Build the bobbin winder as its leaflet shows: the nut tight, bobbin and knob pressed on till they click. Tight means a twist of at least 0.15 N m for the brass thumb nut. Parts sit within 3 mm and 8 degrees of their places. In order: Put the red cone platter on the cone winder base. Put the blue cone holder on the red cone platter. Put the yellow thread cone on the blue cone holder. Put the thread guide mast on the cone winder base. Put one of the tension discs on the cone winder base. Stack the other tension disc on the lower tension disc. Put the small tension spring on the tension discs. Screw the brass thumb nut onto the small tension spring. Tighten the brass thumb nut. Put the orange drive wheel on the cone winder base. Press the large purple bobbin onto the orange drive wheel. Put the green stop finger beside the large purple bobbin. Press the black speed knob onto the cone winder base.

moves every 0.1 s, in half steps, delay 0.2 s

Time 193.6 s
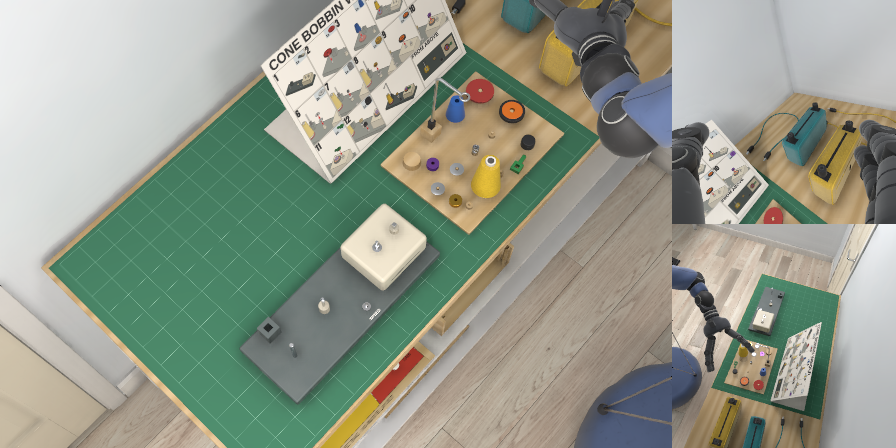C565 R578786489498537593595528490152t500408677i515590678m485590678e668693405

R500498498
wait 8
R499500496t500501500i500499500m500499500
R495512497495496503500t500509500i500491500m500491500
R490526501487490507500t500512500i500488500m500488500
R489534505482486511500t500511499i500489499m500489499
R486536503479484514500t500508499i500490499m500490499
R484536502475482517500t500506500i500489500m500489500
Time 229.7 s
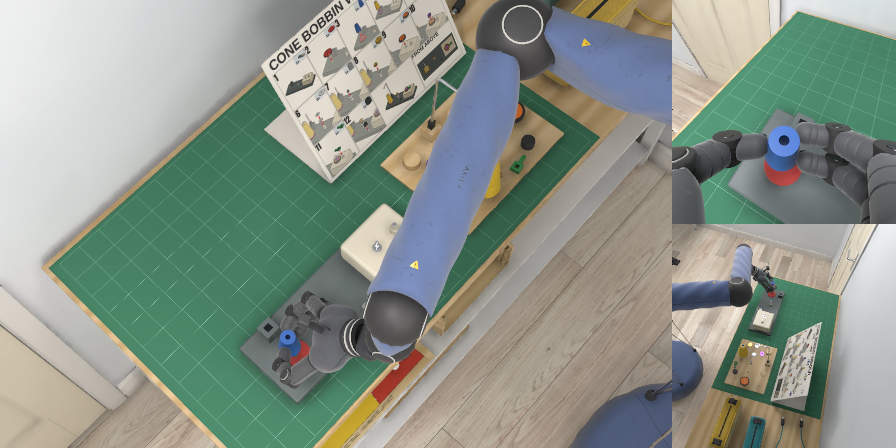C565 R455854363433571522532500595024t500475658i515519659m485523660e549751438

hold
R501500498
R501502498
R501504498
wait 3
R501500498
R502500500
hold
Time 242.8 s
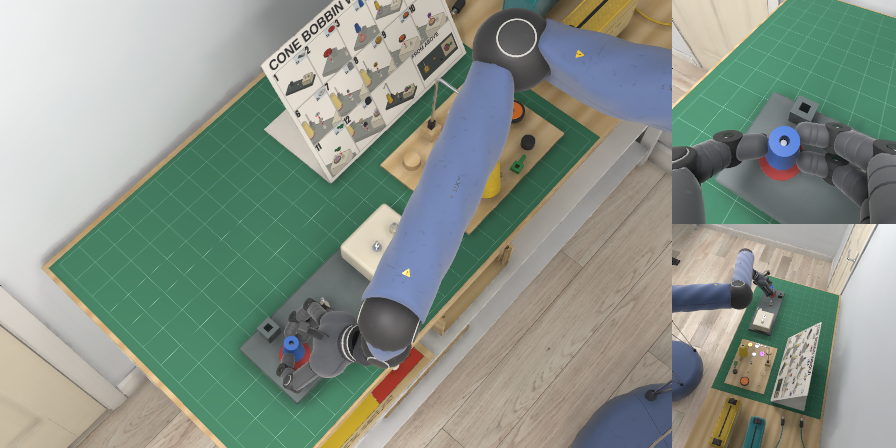C565 R456865364437575523531498595024t500475658i515519660m485523660e548757437

R503504497
R501504498
R501502498
R503502497500500500500
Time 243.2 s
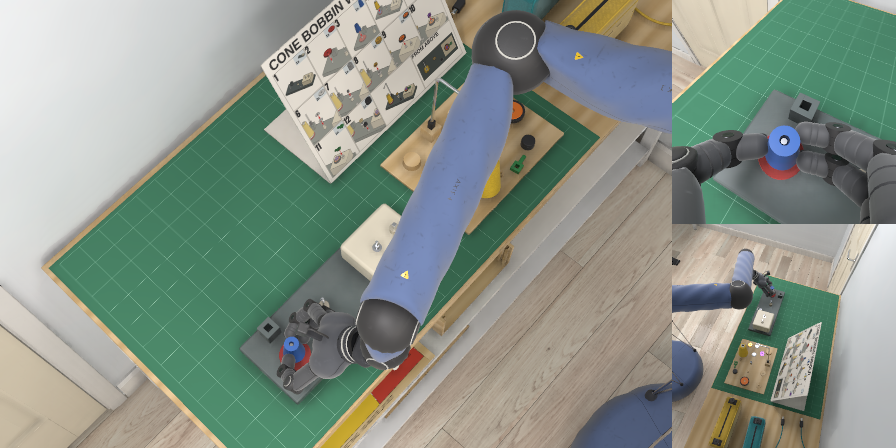C565 R456866364438575523532497595024t500475659i515519660m485523660e548758436

R503502497
R501502498500500498500
R501502498
R501502498
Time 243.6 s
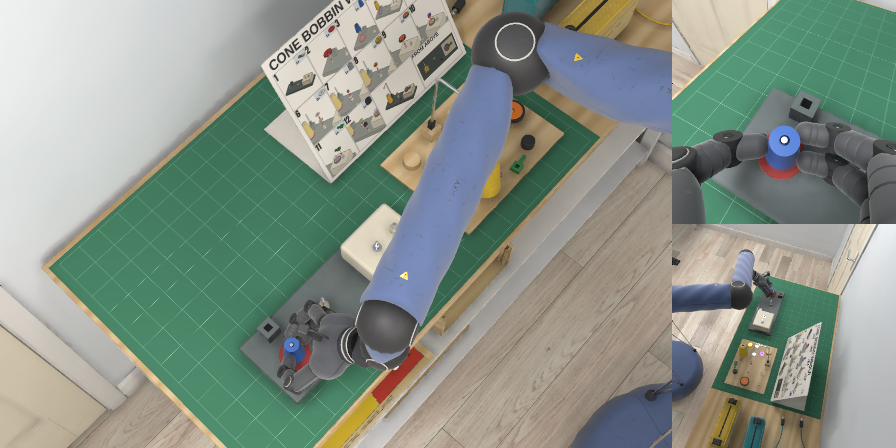C565 R456867364438575523532497595024t500475659i515519660m485523660e548758436

R501502498
R503502497
R503504497
R501504498
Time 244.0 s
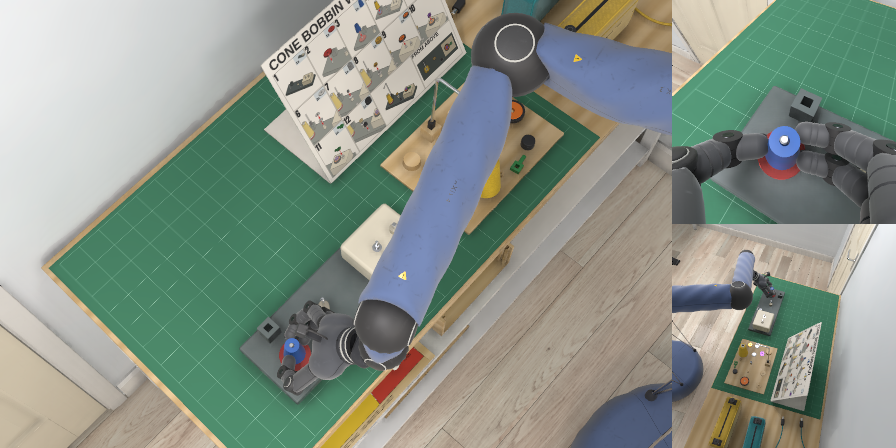C565 R456868364439576522532497595024t500475658i515519660m485523660e547759436

R503504497
R503502497500502500500
R501502498
R501504498500500498500
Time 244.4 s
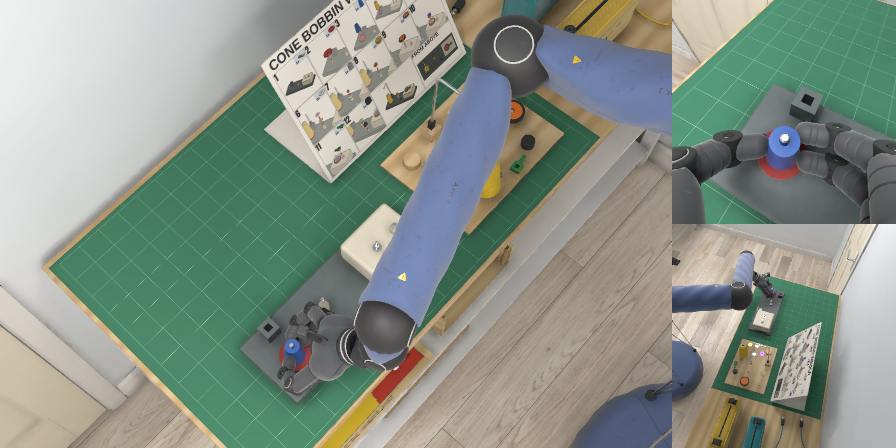C565 R456869364439576522532497595024t500475659i515519660m485523660e547760436

hold
R501506498
R501506498500500498500
hold
